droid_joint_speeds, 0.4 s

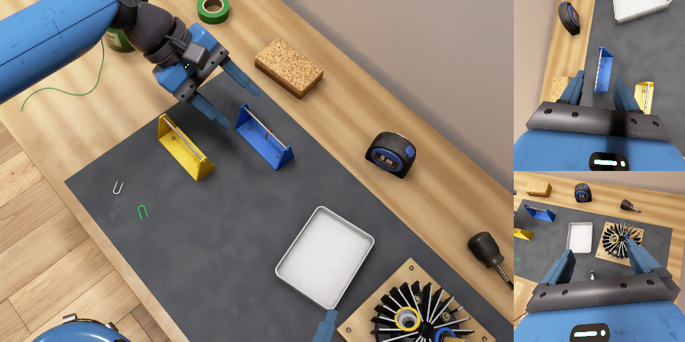R joints 25 -18 122 29 -69 135, 453 -281 1022, 69 17 -70, 29 -96 5, 94. L joints -1 21 61 41 -67 65, 618 70 927, 28 -61 -74, -90 10 -42, 54. Torso joints 830. Camera 325 -226 1557, 33 28 -90, 67 -74 1

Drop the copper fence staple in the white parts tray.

[0.00, 0.00, 0.00, 0.00, 0.00, 0.00, 0.00, -0.09, 0.14, -0.37, 0.06, 0.23, -0.11, 0.46, 0.000]
